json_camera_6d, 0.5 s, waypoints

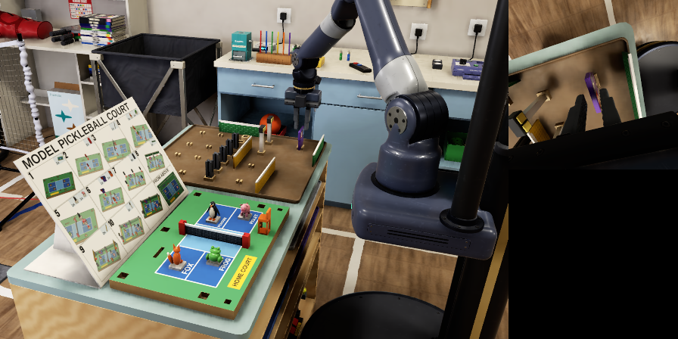R 156 -145 1582, -1 90 44, 95 15 -28, 22. Base. Camera 656, 1 -90 -44
{"arm": {"position": [0.156, -0.145, 1.582], "rotation": [0.313, -0.419, 0.853, 0.950, 0.148, -0.276], "gripper": 0.022}, "base": [0.000, 0.000, 0.000]}

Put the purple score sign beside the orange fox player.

{"arm": {"position": [0.156, -0.124, 1.592], "rotation": [0.322, -0.421, 0.848, 0.947, 0.155, -0.283], "gripper": 0.022}, "base": [0.000, 0.000, 0.000]}
